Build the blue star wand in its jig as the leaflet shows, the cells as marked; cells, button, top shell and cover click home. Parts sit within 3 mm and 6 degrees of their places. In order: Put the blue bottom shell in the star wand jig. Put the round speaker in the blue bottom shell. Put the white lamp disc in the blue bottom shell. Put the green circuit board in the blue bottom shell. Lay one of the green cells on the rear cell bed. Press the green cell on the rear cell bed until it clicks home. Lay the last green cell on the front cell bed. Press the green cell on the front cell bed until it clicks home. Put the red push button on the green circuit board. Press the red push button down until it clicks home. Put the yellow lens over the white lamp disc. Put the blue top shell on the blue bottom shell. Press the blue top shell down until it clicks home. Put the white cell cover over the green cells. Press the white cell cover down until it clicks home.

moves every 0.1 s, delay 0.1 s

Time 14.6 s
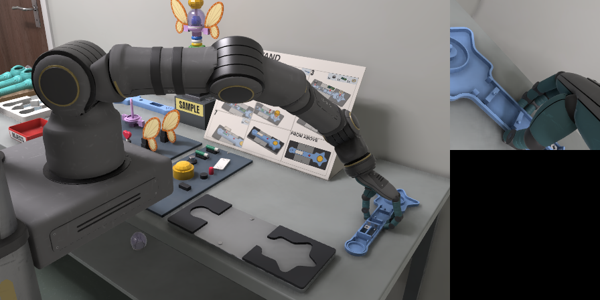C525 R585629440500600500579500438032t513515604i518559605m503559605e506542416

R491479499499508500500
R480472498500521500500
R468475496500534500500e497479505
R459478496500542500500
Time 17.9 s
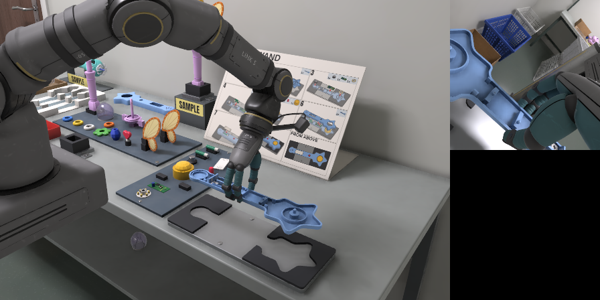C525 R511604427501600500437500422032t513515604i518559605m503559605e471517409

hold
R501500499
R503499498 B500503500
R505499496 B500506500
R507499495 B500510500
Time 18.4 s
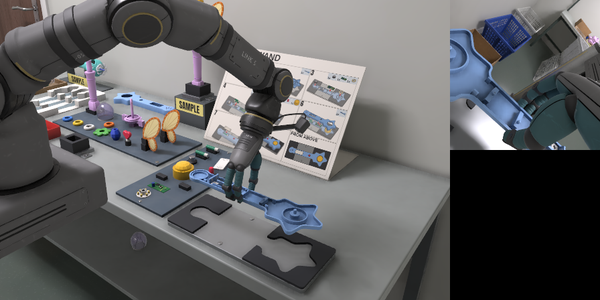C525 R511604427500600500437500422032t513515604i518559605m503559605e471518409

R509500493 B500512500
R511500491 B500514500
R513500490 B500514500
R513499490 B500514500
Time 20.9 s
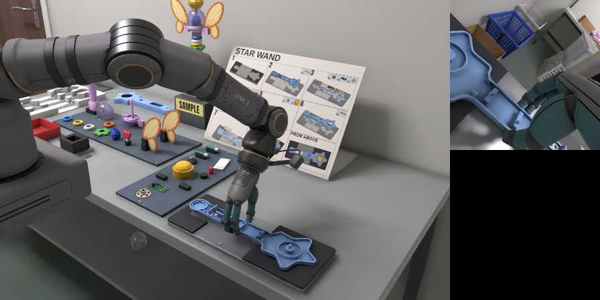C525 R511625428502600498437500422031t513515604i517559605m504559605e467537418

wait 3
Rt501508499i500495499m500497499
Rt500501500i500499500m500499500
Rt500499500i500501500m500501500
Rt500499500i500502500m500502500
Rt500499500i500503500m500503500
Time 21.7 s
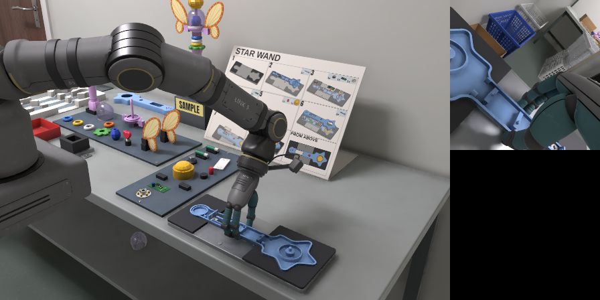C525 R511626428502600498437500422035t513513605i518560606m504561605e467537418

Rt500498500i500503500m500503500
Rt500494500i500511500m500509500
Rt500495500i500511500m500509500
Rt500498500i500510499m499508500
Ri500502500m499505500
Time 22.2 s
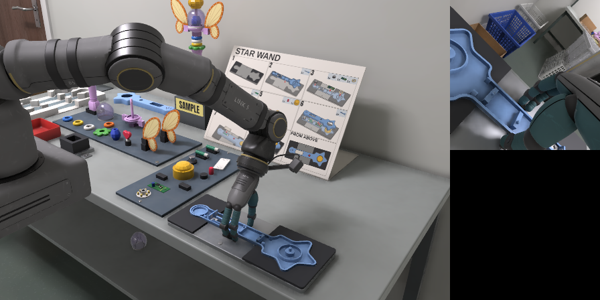C525 R511626428502600498437500422049t512508605i518571606m504569605e467537418

R499494501t500501500i500498500
R499483501
R494470503500496500500t500505500i500495500m500495500
R486462507500489500500i500491500m500489500
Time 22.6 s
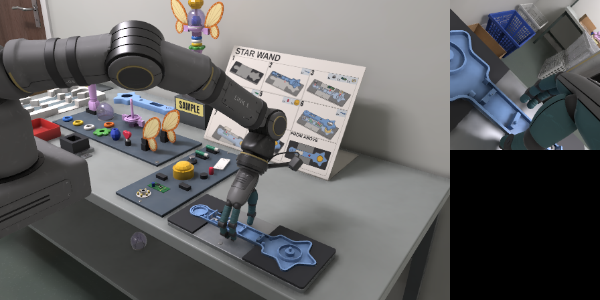C525 R510623428502600498437500422050t512509605i518570605m503572605e466533416

R476458512500480501500i500495500m500489500e487457486
R467458516500473501500t500504500i500495500m500495500e483454486
R462459519500468501500t500504500i500497500m500497500
R459460520500466501500t500504500i500497500m500499500
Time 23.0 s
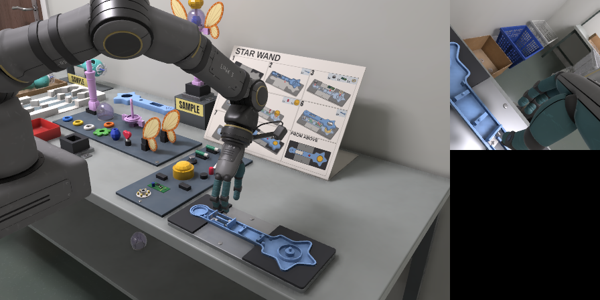C525 R501608432502600499459500409036t513514605i518563605m503562605e460516412

R458461521500466502500t500502500
R459461520500466502500t501507499i500495499m500497500
R464465518500470502500t500501500i500499500m500499500e466461502
R472473514500477502500i500501500m500501500e469469504
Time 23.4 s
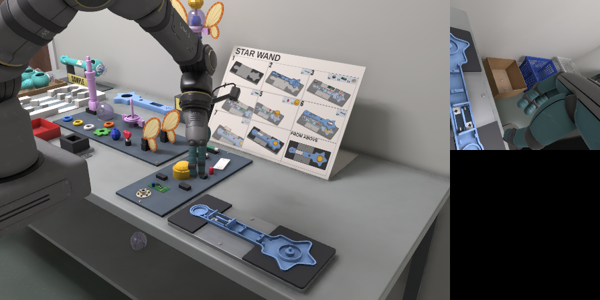C525 R486594440502600500502500400027t513519604i518559605m503560605e448500412

R482483509499485502500
R491492504m500501500
hold
hold
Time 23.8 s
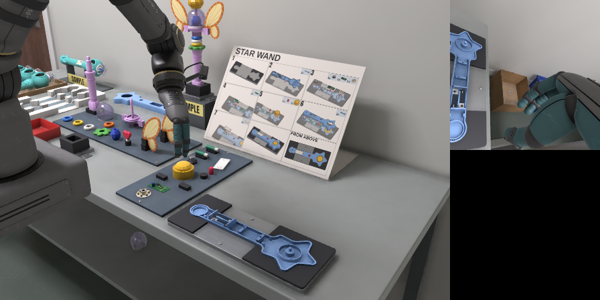C525 R480588443500600500520499402030t513518605i518561605m503561605e443495413

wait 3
R501499501
R501499501501500500500
hold
R501500500
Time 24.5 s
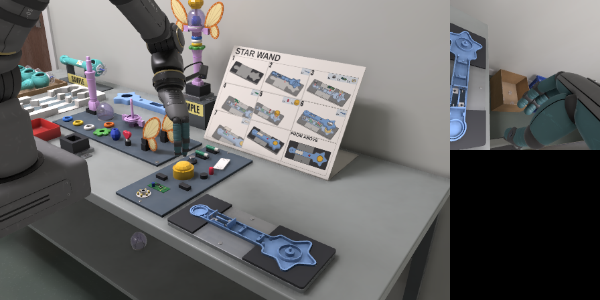C525 R480587443500600500519500402031t513518605i518561605m503561605e443495413

hold
hold
R501499501
R502495502501500499500
R504488504503501497500
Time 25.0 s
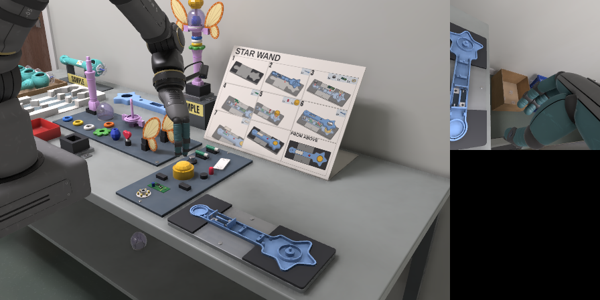C525 R480587443500600500519500402031t513518605i518561605m503561605e443494413

R507479506505501495500e487491495
R509469509507502493500e483488492
R510460511508502491500e477486491
R510452513509502489500e470483493
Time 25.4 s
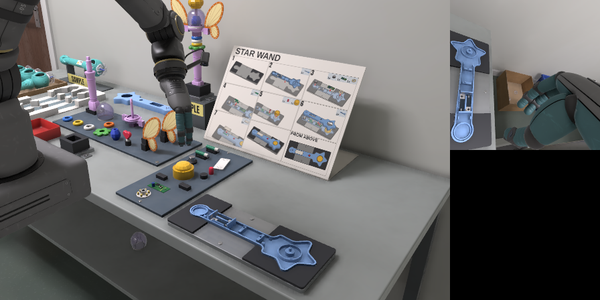C525 R483581445505600506518505402031t513518605i518561605m503561605e439492411

R509447514509501487500e465482497
R505444516507500486500e461482502
R501446519505499486500e458483508
R495451523503497487500e458486516
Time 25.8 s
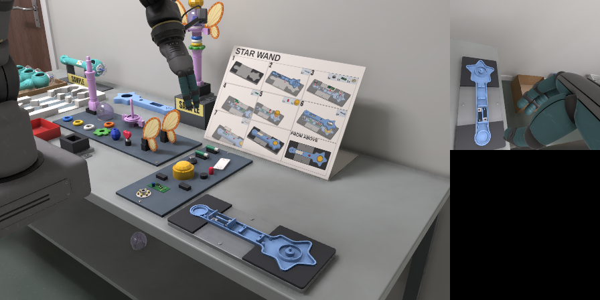C525 R486562451521596516518512402031t513518605i518561605m503561605e426485410

R491460527500496488500e459488524
R488473530497495491500e464492532
R486489533494494494500e470496539
R485505534492494498500e478500543
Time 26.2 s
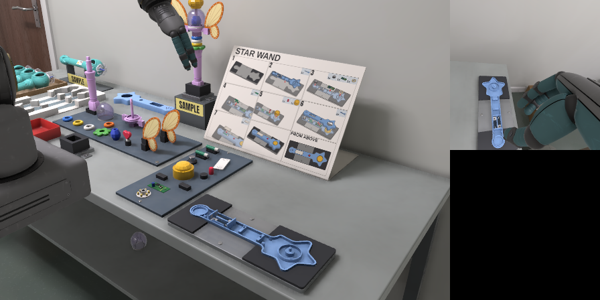C525 R483546461536592518525509404031t513518605i518561605m503561605e409480421

R484521533491494502500e487504545
R484536530490494506500e497508544
R484546526491495510500e505512542
R484552520492496513500e511514537
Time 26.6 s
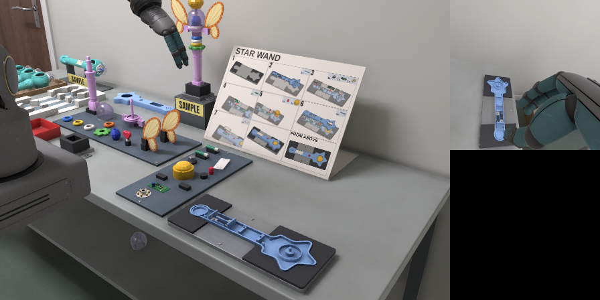C525 R477554473532594509532498405031t513518605i518561605m503561605e407483438

R483554516493497515500e516514532
R483552511495497516500e519514526
R483547508496499515500e519513521
R484539505498499513500e517511515
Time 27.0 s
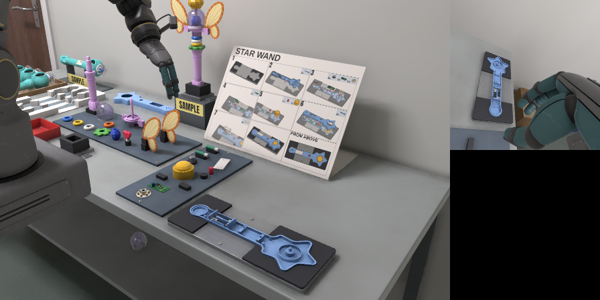C525 R471572478516599502536496407031t513518605i518561605m503561605e411487447

R486530503499500511500e514509511
R490520502500500508500e510506506
R495511501500500505500e506504503
hold
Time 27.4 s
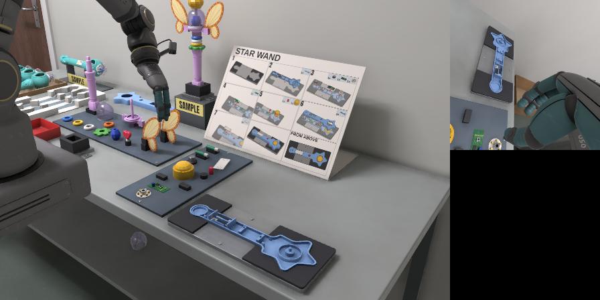C525 R465585480501600500536500407031t513518605i518561605m503561605e417491452

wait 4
R501500499
hold
hold
hold
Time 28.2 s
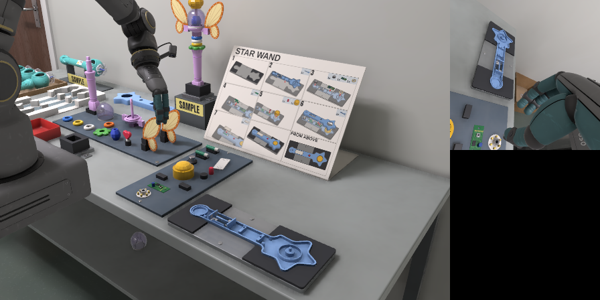C525 R465585479500600500536500407031t513518605i518561605m503561605e417491451

R503508507
R507517516
R512528527
R515534534
R516538538
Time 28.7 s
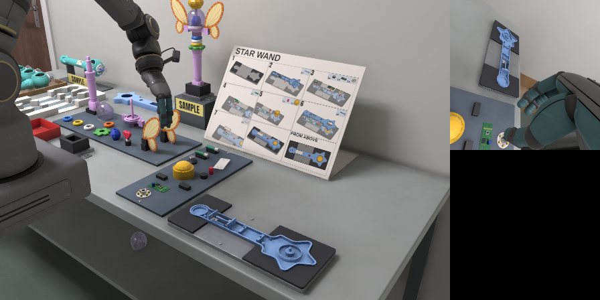C525 R468592486500600500536500407031t513518605i518561605m503561605e422499460

R517539539
R517539538
R516537536
R512531529
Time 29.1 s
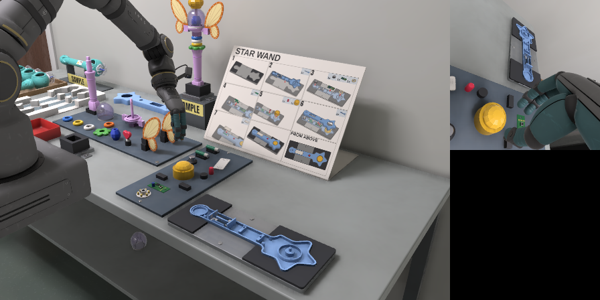C525 R473604498500600499536499407031t513518605i518561605m503561605e426512469

R509522522
R506512512
hold
hold
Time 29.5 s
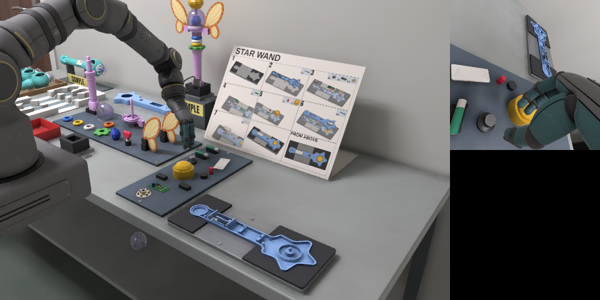C525 R477614507500600500536500407031t513518605i518561605m503561605e429526475

hold
R505507502
R509515504
R509523504
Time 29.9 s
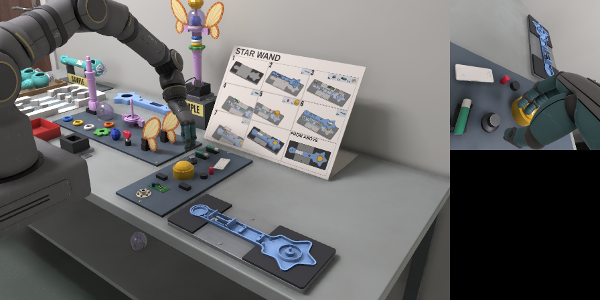C525 R478615508500600500536500407031t513518605i518561605m503561605e430526475

R506524502
R503521501
R502515500
R501508500
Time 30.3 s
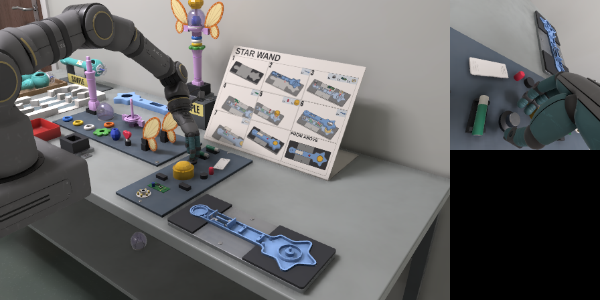C525 R480624509500600500536500407031t513518605i518561605m503561605e432536476

hold
hold
R500500499t500504500i500497500m500497500
Rt500509500i500492500m500492500
Rt500510500i500490500m500491500
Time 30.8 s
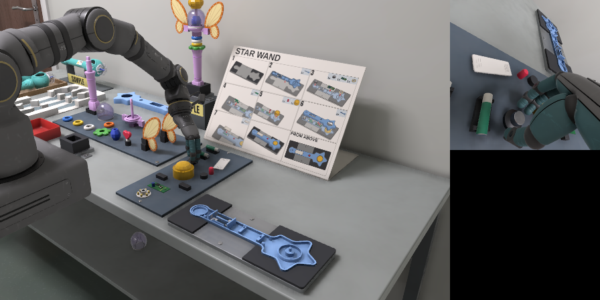C525 R480625509500600500536500407029t513518605i518560605m503560605e432536476

Rt500505499i500497500m500499500
Rt500501500i500498500m500499500
Rm500497500
Rt500504499i500496499m500497499
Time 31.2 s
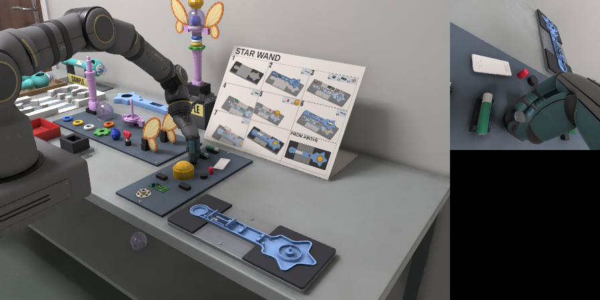C525 R480625508500600500536500407015t513526605i518553606m503554605e432536476

Rt500506498i500495498
Rt500505499i500496499
hold
hold
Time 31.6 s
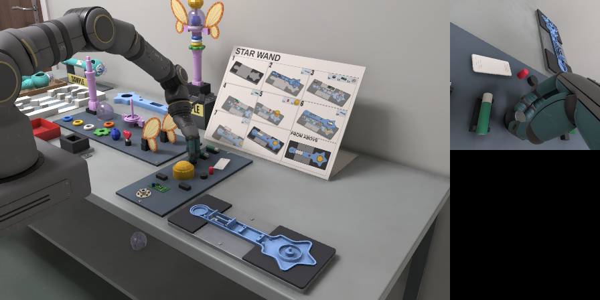C525 R480625508500600500536500407012t512527604i518552605m503552604e432536476

R501487496500501500500
R502475489500503500500t501504499
R505466473500507500500
R507468457500511500500e505454481
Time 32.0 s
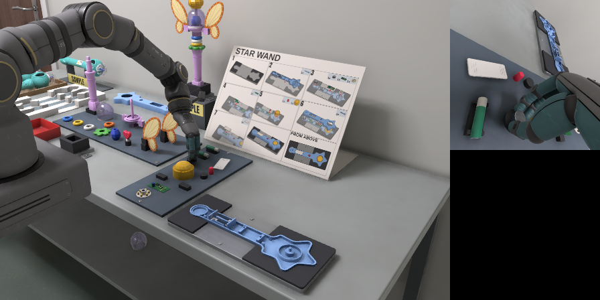C525 R481621507500600500535500406012t512527604i518552605m503552604e432532476

R509474445500513500500m500499500
R509481439500514500500t501505499i500496499
R509489436499515500500
R509495435499516500500i499495499
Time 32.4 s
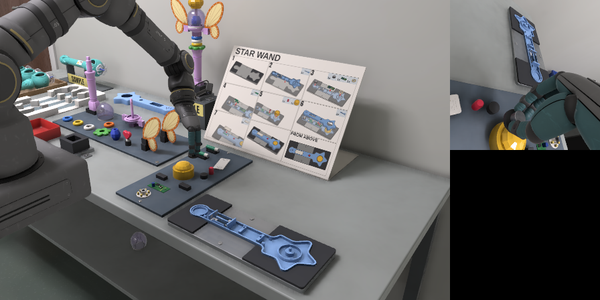C525 R483611487500600501519501402012t512528604i518552605m503552605e434514466

R510500436499516501500
R510503437500515501500
R509507440500515500500
R509511443500514500500
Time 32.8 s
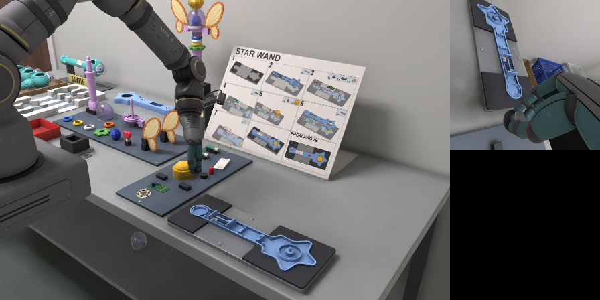C525 R486611463500600500499500400012t512527605i517552606m503551605e437508459

R507513453500512500500
R505512465499508500500
R503507480499504500500
hold
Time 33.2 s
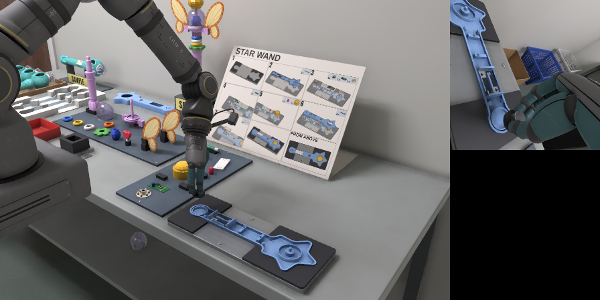C525 R488615447500600500485500401012t512527605i517552606m503551605e441509456

hold
R500500501500500500500
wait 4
R500500500
hold
hold
R500508501
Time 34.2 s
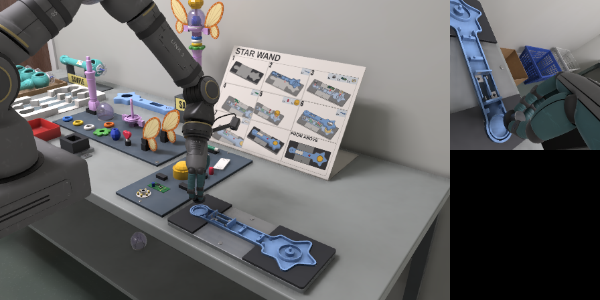C525 R489616446500600500485500401012t512527605i517552606m503551605e442510456

R501515501e507509502
R501518501
R501515500
R500512500
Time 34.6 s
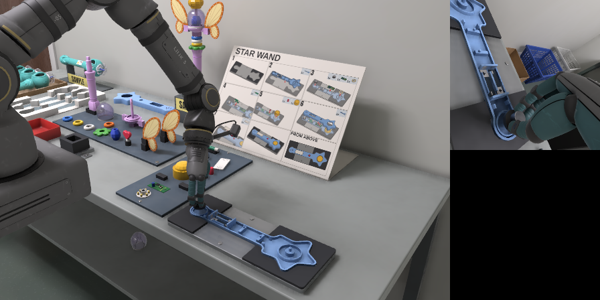C525 R489621446500600500485500401012t512527605i517552606m503551605e444512457

R500510500
hold
hold
hold
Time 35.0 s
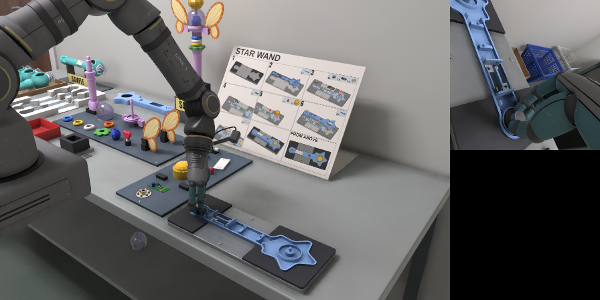C525 R489624446500600500485500401012t513527605i517551606m503551604e445515458

Rt501504499i500496499
Rt500501500i500499500
Rt500499500i500501500m500501500
Rt500499500i500501500m500502500
Rt500498500i500502500m500503500
Rt500497500i500503500m500503500
Rt500494500i500507500m500506501
Ri500505500m500504501
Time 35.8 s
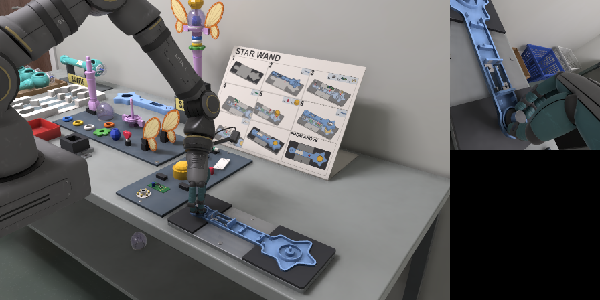C525 R489624447500600500485500401018t512525605i517555606m503555604e445515458

Rt500495500
Rt500498500
Rm500501500
hold
R500499500
R500491500
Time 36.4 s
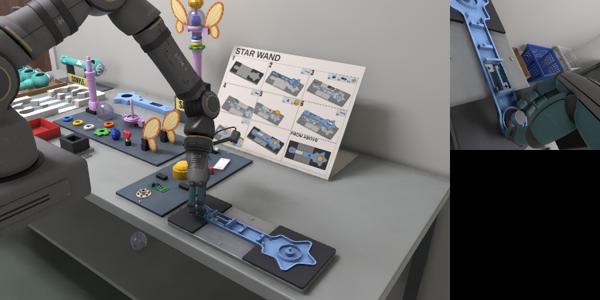C525 R489624447500600500485500401027t512519605i517559606m503559605e445515458

R500483500
R500479500
R500481499
R500488500
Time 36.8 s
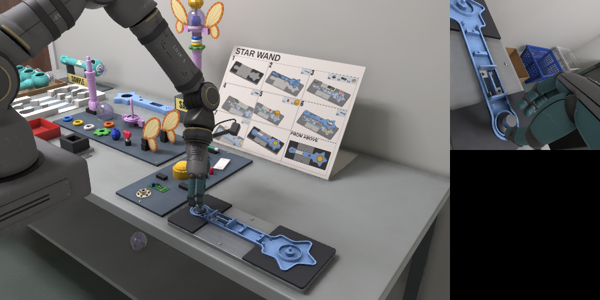C525 R489618447500600500485500401027t512519605i517559606m503559605e443511457

hold
hold
hold
Ri500501500m500499500
Rt500493501i499509501m500492495
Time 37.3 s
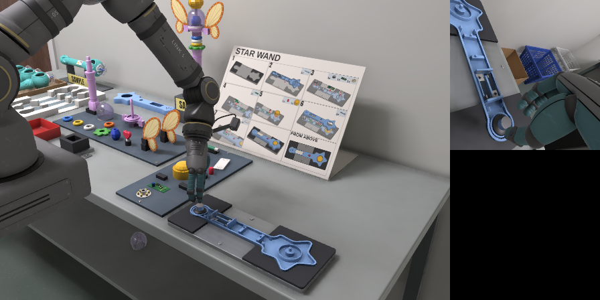C525 R489616447500600500485500401027t512519605i517559606m503559605e442510456

Rt500483501i497519501m501482481
Rt500475499i496525498m502482469
Rt501477498i497520497m502487466
Rm501495479
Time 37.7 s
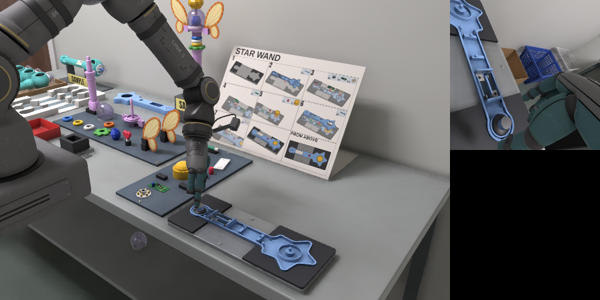C525 R489616447500600500485500401052t512496605i514584605m505538574e442510456

Rm500499490
Rm500500496
Rm500500497
R495500502500498500500t500508500i499496501
R485500508500495500500t500512497i499491499
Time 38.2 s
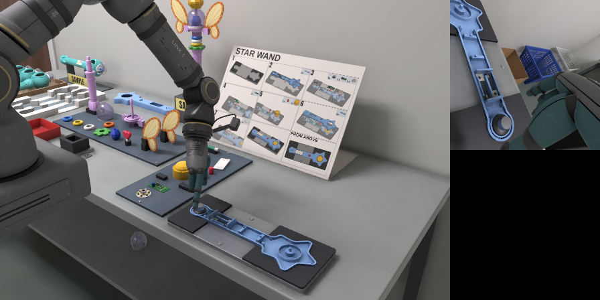C525 R489616447500600500485500401060t513490603i513588604m505537563e442510456

R471501515500490500500t500514490i500487493
R459502521500487500500t500513487i500487487
R451503525500484500500i500490488
R448503526500483500500t499502499i500499500m500500499e471487508
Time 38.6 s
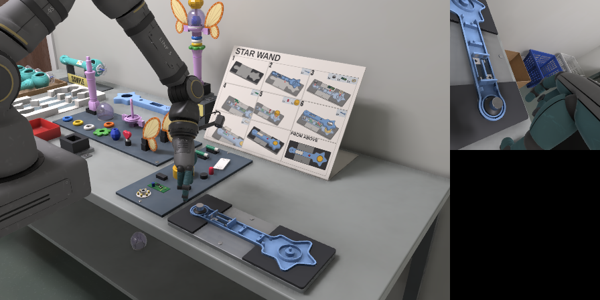C525 R478617452500600500497500400033t514508594i513571595m505536562e433505460

R448503526500483501500t500500499i500500498m500500501
R450502526500483501500i500500499m500500501
R456502523500485501500t500503498i500496497m500500498
R465502518500488500500t500501499i500499499m500500499
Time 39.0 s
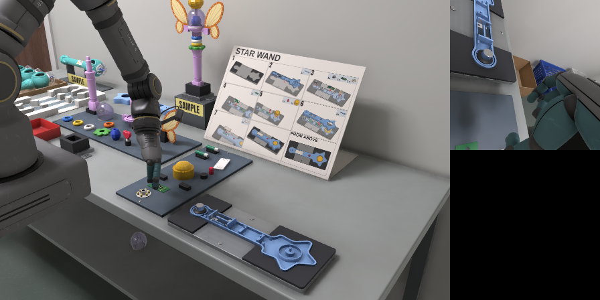C525 R461618461500600500517500401031t513509592i513570593m505536563e426502462

R477501511500493500500
Rt500500499i500500499m500500501
hold
hold
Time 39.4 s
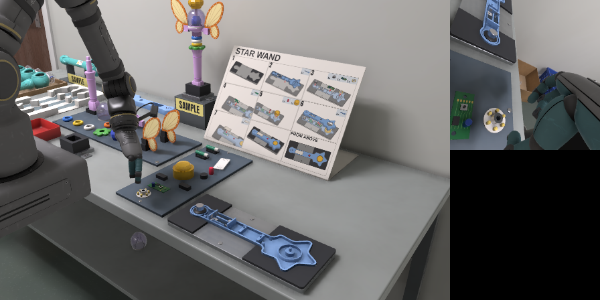C525 R451618466501600500528500404029t513511591i513568591m505536562e419501464

hold
hold
R504510501
R507519502
R508526502
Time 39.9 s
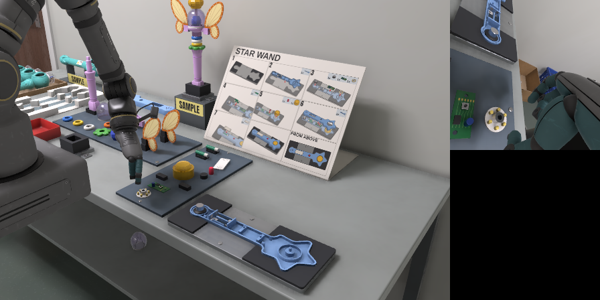C525 R452622467500600500528500404029t513511590i513568591m505536562e421504466

R506526501
R503522500
R502517500
R501509500
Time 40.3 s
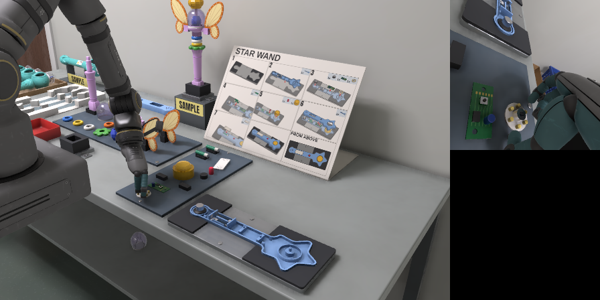C525 R453630467500600500527500404029t513511590i513568591m505536562e423511470

R501504500
Rt500502500i500497500
Rt501508500i501492500
Ri501495501
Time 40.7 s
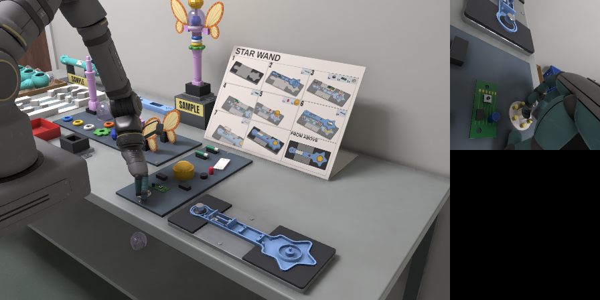C525 R454630467500600500527500404025t513513590i513565591m505536562e423511471

Rt500503500i500498500m500500499
Rt500502500i500498500m500500497
hold
Rt500502500i500498500m500500497
Rt500503500i500497500m500500497
R500501500
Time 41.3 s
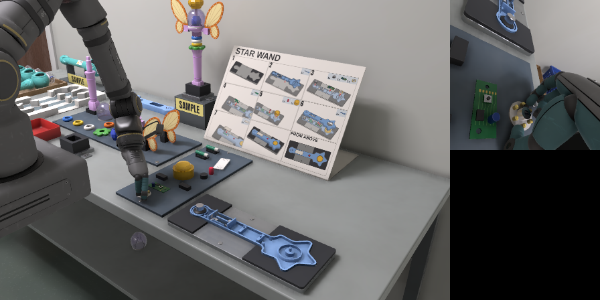C525 R454631467500600500527500404017t513519590i514561590m505537558e423511471

Rt501503500i500497500m500500497
hold
hold
hold
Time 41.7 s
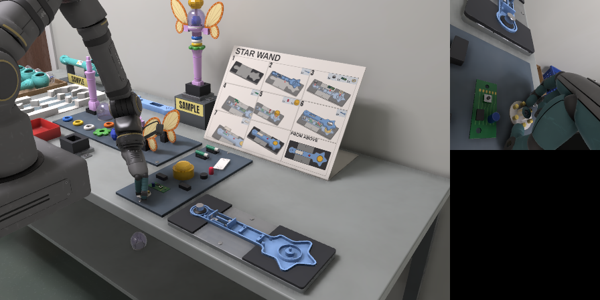C525 R454631467500600500527500404017t513519590i514560590m505537555e423511471

Rm500501499
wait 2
R502491499
R506481496
R518473487500499500500t500504499i500497499
R532471477
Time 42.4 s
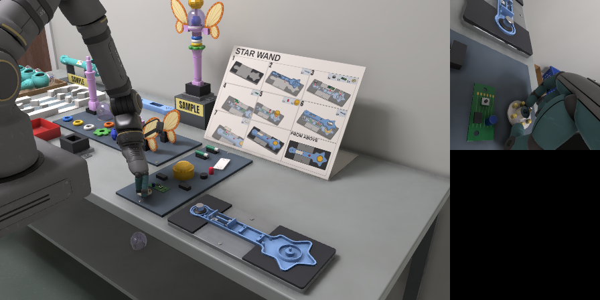C525 R455627466500600500528500404017t514519590i514560591m505538554e422507468

R543472470500498501500e516480475
R549475467t500503499e519484475
R551480464500498500500t500502500i500498500m500500501e520490478
R553486464
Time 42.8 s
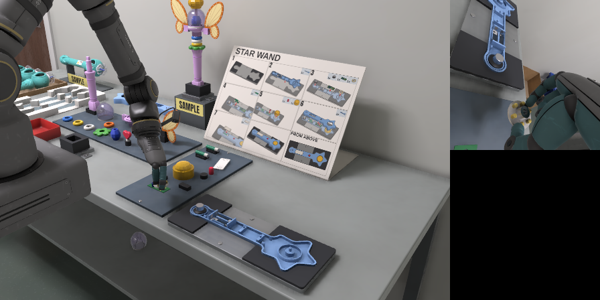C525 R468618457499600500529500404017t514520590i514560591m505538554e427502461

R553491463500498499500t500502499m500499502
R554496462i500497499
R554498462500498500500
R554500463500498500500t500503499
